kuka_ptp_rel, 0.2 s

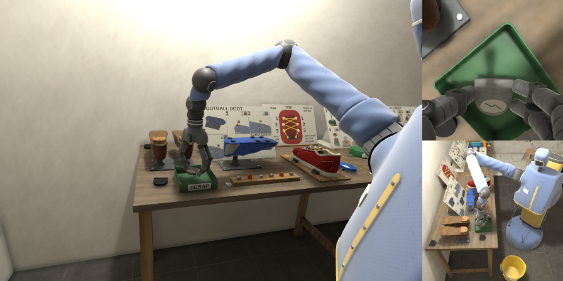R joints 127 33 -121 113 -69 23 -17, 711 -161 858, 2 0 -100, -100 -6 -2, 48, tips 0 -35 176, 15 36 178, -15 36 178. Torso joints 447. Base. Camera 273 539 1235, 44 -85 -30, -88 -47 5

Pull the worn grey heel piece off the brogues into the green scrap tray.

PTP_REL {A1 -1.58, A2 -0.27, A3 -0.20, A4 -0.11, A5 0.40, A6 -0.90, A7 0.44}
GRIP(33.2)
